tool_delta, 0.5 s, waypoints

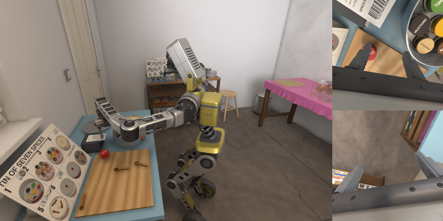R 27 430 1467, 0 100 0, -81 0 -59, 110. L -373 582 896, 0 100 0, 88 0 47, 66. Base. Camera 1508, -2 43 90, 100 4 0

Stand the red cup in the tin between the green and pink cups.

R500500500 L442452511500500525500
